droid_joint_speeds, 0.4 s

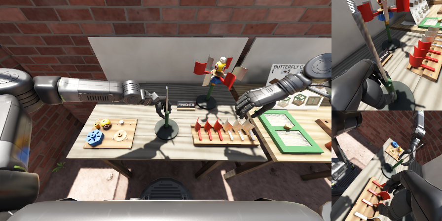R joints 69 81 -59 106 123 -85 -63, 345 -338 252, -1 0 -100, 1 100 0, 34, tips 15 22 124, 21 72 125, 4 71 125, -12 72 122, -28 74 109. L joints 95 36 -111 108 77 -31 53, 428 -3 156, -24 -32 -92, -82 57 1, 28, tips 15 -25 124, 21 -68 125, 4 -69 125, -12 -69 122, -27 -71 110. Torso joints 375. Base. Head 0 50. Camera 70 -2 613, 64 0 -77, 0 -100 0

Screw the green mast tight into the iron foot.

[0.02, 0.00, -0.03, 0.00, 0.01, 0.00, -0.01, 0.64, 0.000, 0.000, 0.000, 0.000, 0.000, 0.000, 0.000, 0.000, 0.000, 0.000, 0.000, 0.000, 0.000, 0.000, 0.000, -0.30, -0.09, 0.32, 0.42, -1.22, -1.12, 1.87, 0.70, 0.000, 0.000, 0.000, 0.000, 0.000, 0.000, 0.000, 0.000, 0.000, 0.000, 0.000, 0.000, 0.000, 0.000, 0.000, 0.000, 0.000, 0.000, 0.000, 0.00, 0.00]
